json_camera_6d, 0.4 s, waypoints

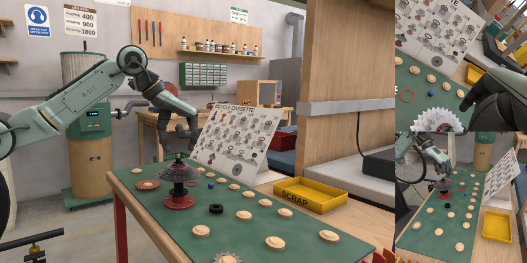R -52 42 721, 1 98 18, 94 -7 34, 31, tips 20 22 148, 20 91 150, 8 52 89, -13 48 80. Base. Camera 340, 0 -98 -18
{"arm": {"position": [-0.052, 0.042, 0.721], "rotation": [-0.349, -0.165, 0.922, 0.937, -0.070, 0.342], "gripper": 0.031, "thumb": [0.020, 0.022, 0.148], "index": [0.020, 0.091, 0.150], "middle": [0.008, 0.052, 0.089], "ring": [-0.013, 0.048, 0.080]}, "base": [0.000, 0.000, 0.000]}

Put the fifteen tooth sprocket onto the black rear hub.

{"arm": {"position": [-0.057, 0.021, 0.790], "rotation": [-0.359, -0.165, 0.919, 0.933, -0.070, 0.352], "gripper": 0.022, "thumb": [0.020, 0.026, 0.149], "index": [0.020, 0.087, 0.150], "middle": [0.008, 0.052, 0.090], "ring": [-0.013, 0.048, 0.079]}, "base": [0.000, 0.000, 0.000]}
